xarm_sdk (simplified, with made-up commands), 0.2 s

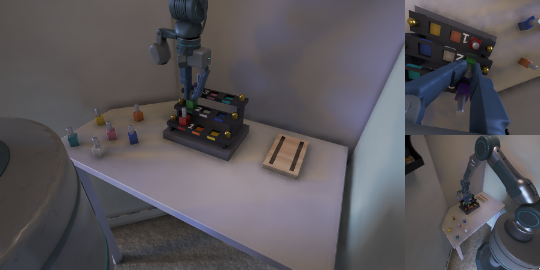R 602 -29 137, 0 4 -100, 6 100 4, 14. Camera 7 -354 475, 73 35 -59, 42 -91 -1
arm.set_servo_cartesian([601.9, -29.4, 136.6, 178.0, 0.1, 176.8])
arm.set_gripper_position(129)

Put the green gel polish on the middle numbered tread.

arm.set_servo_cartesian([601.9, -29.5, 136.3, 177.9, 0.0, 176.8])
arm.set_gripper_position(262)
